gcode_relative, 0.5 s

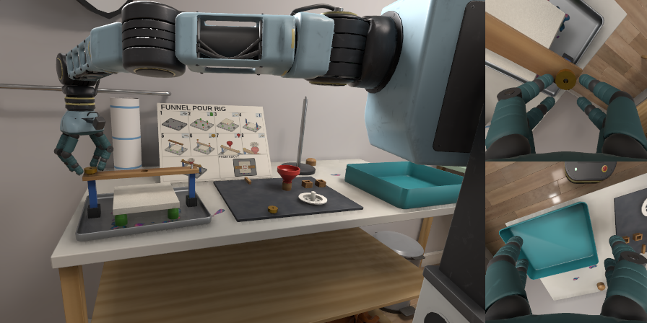R 441 -207 289, 0 0 -100, 0 100 0, 112, tips 19 -66 131, 19 66 131, -19 66 131, -19 -66 131. L 264 738 133, 0 0 -100, -78 62 0, 33, tips 19 25 131, 19 -25 131, -19 -24 131, -19 24 131. Base. Camera -390 389 338, 96 -4 -26, -3 -100 6

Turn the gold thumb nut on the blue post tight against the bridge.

T2 G91 G1 X-13.2 Y2.8 Z-0.4 A0.3 B0.0 C42.7 S32.7
